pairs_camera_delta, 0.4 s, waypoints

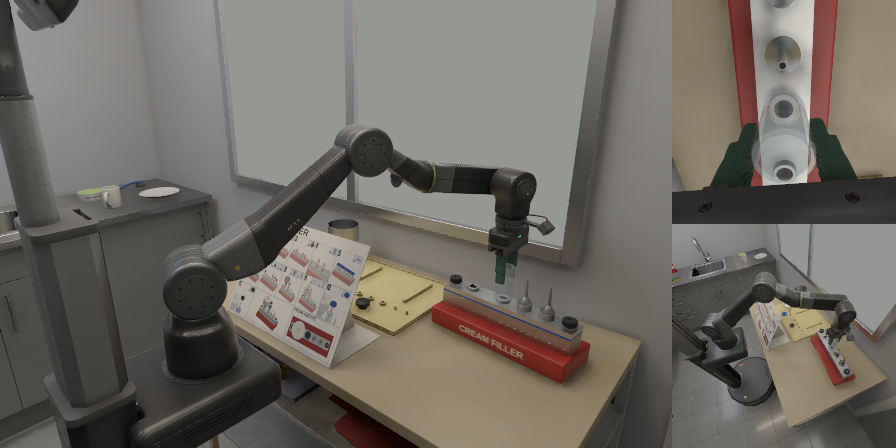R 412 125 1130, 2 95 31, -72 24 -66, 42. Base. Camera 665, -2 -95 -32

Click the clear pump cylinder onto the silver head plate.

position x=+1 y=+2 z=+0 rotation rx=+0.1 ry=+0.0 rz=+0.0 grip=-10 | base forward=+0 left=+0 turn_left=+0.0
